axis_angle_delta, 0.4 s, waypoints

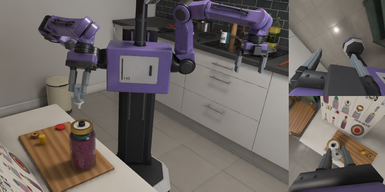R 604 -208 300, 48 -9 -87, -17 -99 1, 33. L 344 476 314, 0 0 -100, 0 -100 0, 94. Base. Camera 1463 -9 687, -91 3 -42, 1 100 6

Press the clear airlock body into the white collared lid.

right position: 1.3 2.0 -0.7; rotation: 0.16 -0.16 0.97 3.1; gripper: 2.3
left position: 0.0 0.0 0.0
base: 0.0 0.0 0.0
